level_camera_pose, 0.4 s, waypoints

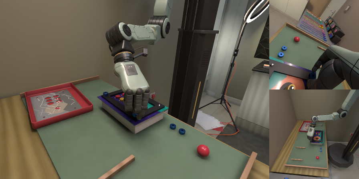R 12 273 429, -1 100 0, 39 0 -92, 13, tips 19 34 149, 20 79 150, 8 52 90, -13 48 80. Base. Camera 1166, 1 41 91, 100 -3 0
R503568357499600500539500408013t500500500i500500500m500500500r500500500 B500500500

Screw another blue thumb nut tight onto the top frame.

R503568357500600500584500447013
